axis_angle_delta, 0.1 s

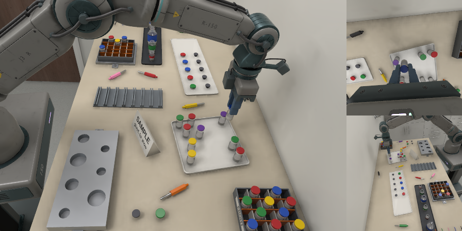R 712 -50 110, 0 1 -100, -17 -99 -1, 20. Camera 404 -495 587, 20 66 -72, 97 -22 7

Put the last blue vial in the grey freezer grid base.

position: -2.9 5.3 1.0; rotation: -0.28 0.71 0.64 0.1; gripper: 1.6
